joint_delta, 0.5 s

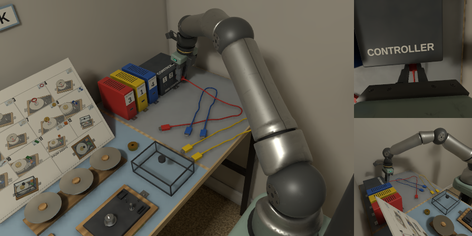R joints 34 54 0 59 8 58 -37, 646 -371 53, 20 1 -98, 0 -100 -1, 20. Torso joints 438. Base. Camera -43 452 725, 51 -58 -64, -78 -63 -5

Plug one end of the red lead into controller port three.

R504486505528506470492515 B500500501
